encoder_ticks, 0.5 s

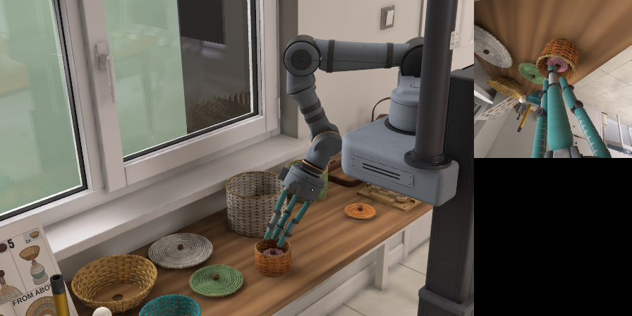R joints 58 -95 80 124 -4 -62 96, 374 150 95, 17 49 -85, -38 -77 -52, 30. Torso joints 930. Base. Camera -595 1161 929, 68 -62 -39, -69 -73 -4
2708,963,2957,3462,2001,1338,3143,30,930,0,0,2048

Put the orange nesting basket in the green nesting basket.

2570,966,2866,3489,2079,1624,3202,30,934,0,0,2048
